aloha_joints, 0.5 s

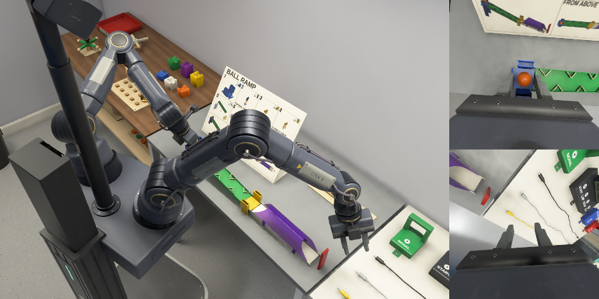R joints 59 25 -1 85 -34 38 105, 281 -706 982, -1 -37 -93, 60 -75 29, 44. L joints 8 67 50 123 70 -67 102, 400 -7 901, 41 -9 -91, -21 -98 0, 44. Torso joints 578. Base. Camera -453 -795 2015, 57 43 -70, 60 -80 -1
[0.146, 1.167, 0.878, 2.147, 1.215, -1.170, 1.776, 0.40, 1.024, 0.429, -0.019, 1.487, -0.586, 0.657, 1.833, 0.40, 0.578, 0.000, 0.000, 0.000]

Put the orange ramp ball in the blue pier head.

[0.150, 1.055, 1.001, 2.182, 1.370, -1.211, 1.727, 0.40, 1.024, 0.430, -0.019, 1.487, -0.586, 0.655, 1.833, 0.40, 0.578, 0.000, 0.000, 0.000]
